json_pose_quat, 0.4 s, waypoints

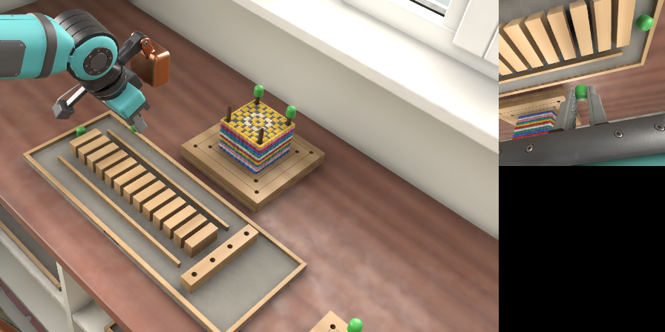R 566 -111 890, 42 -6 -91, 16 99 1, 17. Camera -34 -667 1593, 64 33 -70, 55 -83 11
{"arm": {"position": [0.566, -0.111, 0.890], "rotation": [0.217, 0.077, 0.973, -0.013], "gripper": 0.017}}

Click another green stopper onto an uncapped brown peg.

{"arm": {"position": [0.619, -0.225, 0.971], "rotation": [0.214, 0.076, 0.974, -0.017], "gripper": 0.000}}
